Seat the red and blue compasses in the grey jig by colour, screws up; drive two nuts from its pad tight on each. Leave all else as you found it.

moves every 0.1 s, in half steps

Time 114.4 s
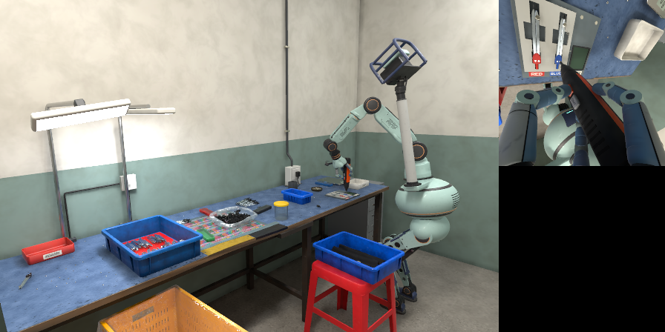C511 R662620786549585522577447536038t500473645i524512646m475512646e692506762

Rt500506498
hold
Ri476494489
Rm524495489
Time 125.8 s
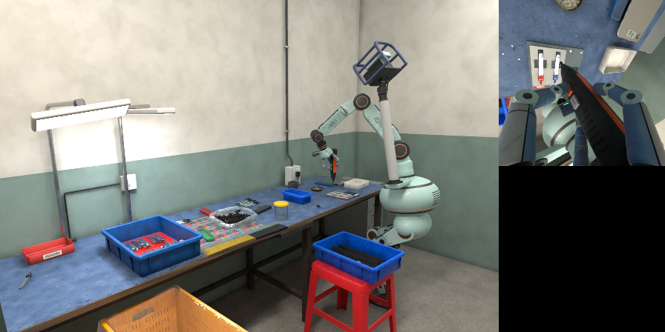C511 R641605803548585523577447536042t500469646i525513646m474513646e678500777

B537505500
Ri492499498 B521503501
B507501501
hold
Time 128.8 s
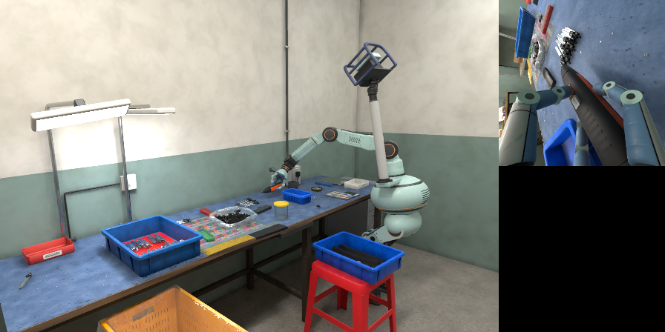C511 R539641796443558442544581538038t500475644i525513646m476514646e640555804

R482558516501508511500i475494489
R494544508
R499530502m523494490
R500514500t500503499i475494489
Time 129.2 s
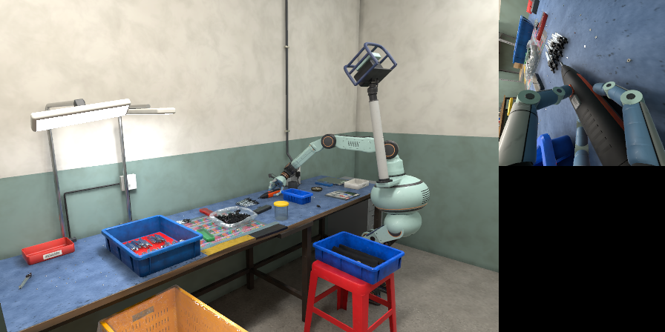C511 R537650798439555444541583537038t500475644i525513646m476513646e639564805

hold
R500506500
Ri475496490
Ri475496489
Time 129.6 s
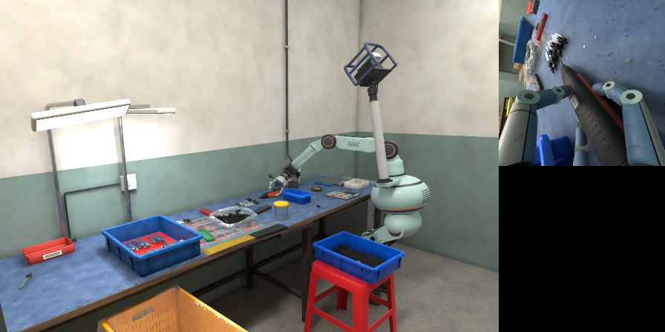C511 R537651798438555444540584537038t500474644i525513646m476513646e639565805

R500506500t500503499i481497493m517494493
Rt500501500i493499498m506499498
Rt500499500i501500500m499501500
Rt500497500i503502500m498502500
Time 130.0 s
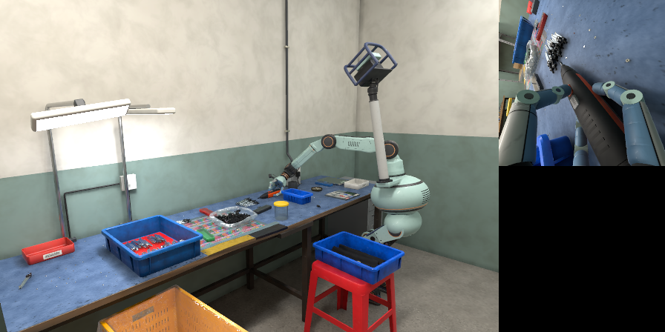C511 R537651798438555444541583537040t500473645i526512646m474513646e639565805

Rt500495500i504503500m497503500
Rt500483501i514510500m486510500
R500502500t500480501i512509500m486510500
R498488499t500483501m491506500
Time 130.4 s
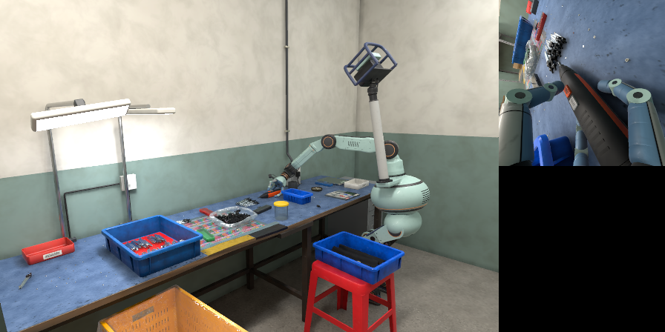C511 R536651798438555444541583537065t500457646i535518646m465519646e639565805

R501472498t500497501i505505500m495505500
R500446500t500503501m499502500
R499426502i500501500m500501500
R500418500m500499500
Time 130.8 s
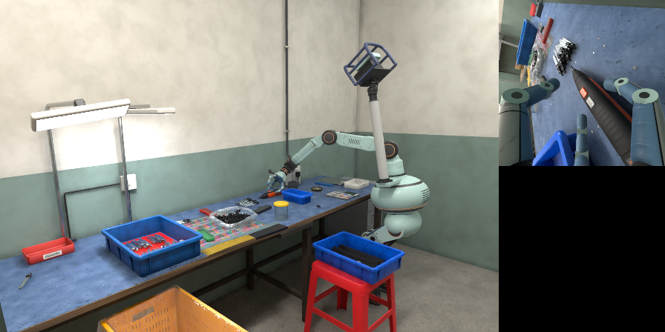C511 R536640798438555444541583537075t500454647i539523646m461523646e640556804

R501420498
R501440498
R500466500m501500500
R500486500
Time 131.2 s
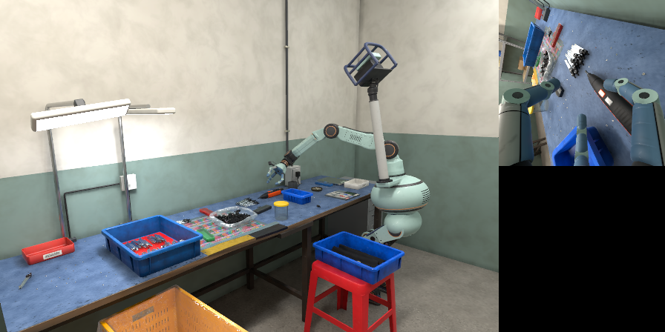C511 R537627798438555444541583537075t500455647i539523646m460522646e642546803

hold
hold
hold
hold
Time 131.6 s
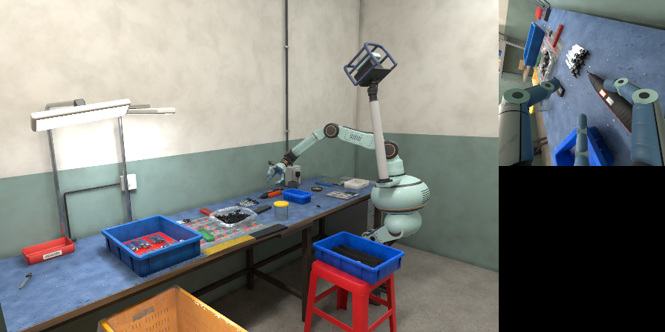C511 R537626798438555444541583537074t500455647i539523646m461523646e643546803

hold
hold
hold
hold
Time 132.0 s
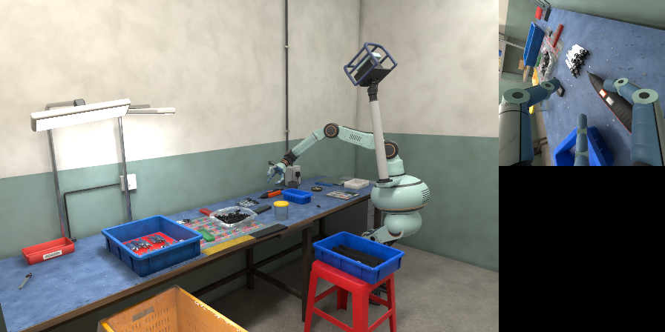C511 R537626798438555444541583537074t500455647i539523646m461523646e643546803

done
